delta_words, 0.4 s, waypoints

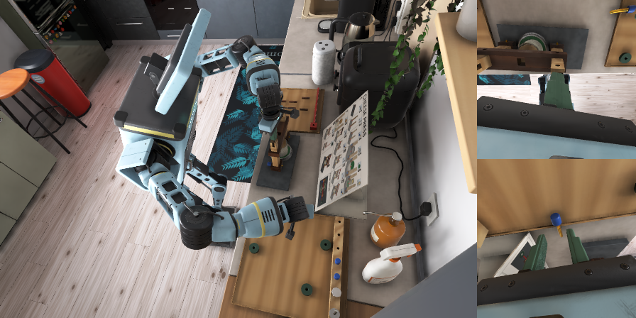R 45 1061 481, 6 92 38, -99 1 15, 34. L -18 894 722, 0 100 -1, -45 0 -89, 0. Base. Camera 2028, -14 81 57, 99 17 0

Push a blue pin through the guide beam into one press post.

R left 4 down 42 near 5 ccw 1 L right 0
